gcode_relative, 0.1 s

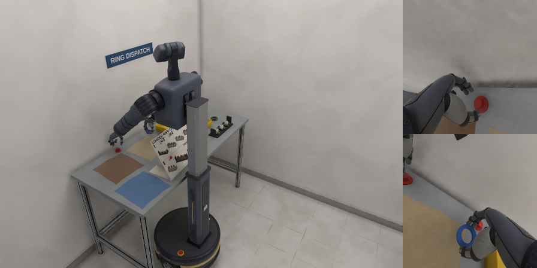R 499 -207 87, 0 0 -100, 99 -10 0, 51, tips 15 13 124, 24 78 125, 6 79 125, -10 42 56, -22 41 51. L 603 49 63, 0 0 -100, -83 -56 0, 44, tips 15 -17 124, 24 -76 125, 6 -77 125, -10 -40 66, -21 -39 60. Base. Camera -943 1233 1246, 47 -72 -51, -84 -54 0

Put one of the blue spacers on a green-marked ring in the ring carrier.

T1 G91 G1 X0.0 Y0.0 Z0.0 A0.0 B0.0 C0.0 S35.9
T2 G91 G1 X0.1 Y0.3 Z-0.4 A0.0 B0.2 C0.1 S44.4
